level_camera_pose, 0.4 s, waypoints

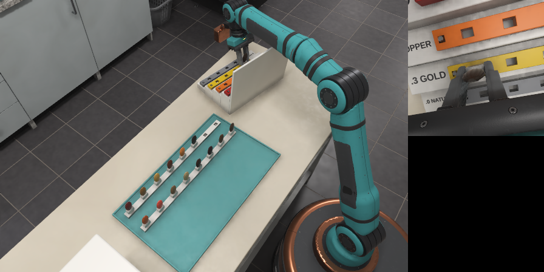R 177 1016 1127, 22 94 -26, -76 -1 -65, 25. Base. Camera 1096, 0 81 58, 100 0 0
R544754532522594474424499435025 B500500500

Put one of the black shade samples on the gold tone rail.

R544754532522594474424500435038
